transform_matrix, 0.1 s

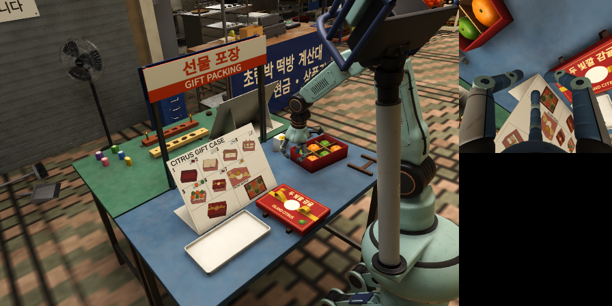R 395 22 158, 13 -3 -99, -37 92 -8, 38, tips 0 -31 146, 22 13 145, -21 13 145. Base. Camera -350 893 877, 69 -50 -52, -63 -77 -9
matrix: -0.919 -0.372 0.128 0.395 -0.379 0.925 -0.032 0.022 -0.107 -0.078 -0.991 0.158; gripper: 0.038; thumb: 0.000 -0.031 0.146; index: 0.022 0.013 0.145; middle: -0.021 0.013 0.145
base: 0.000 0.000 0.000

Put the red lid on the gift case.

matrix: -0.814 -0.574 0.094 0.391 -0.578 0.816 -0.023 0.048 -0.063 -0.073 -0.995 0.155; gripper: 0.031; thumb: 0.000 -0.027 0.146; index: 0.021 0.012 0.144; middle: -0.021 0.012 0.145
